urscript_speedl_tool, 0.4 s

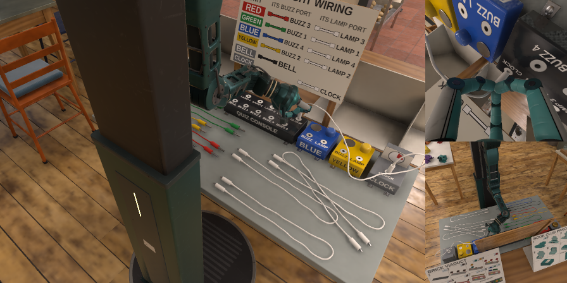R 315 696 861, 68 69 24, -60 34 72, 0, tips 0 -10 137, 5 3 134, -9 5 138. Base. Camera 781, 0 70 71, 100 -1 0

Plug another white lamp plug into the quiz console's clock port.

speedl(in_tool([0.018, 0.010, 0.013, 0.00, 0.00, 0.00]), a=5)
rq_move(233)
set_thumb([0.000, 0.000, 0.000])
set_index([0.000, 0.000, 0.000])
set_middle([0.000, 0.000, 0.000])
set_base([0.000, 0.000, 0.000])
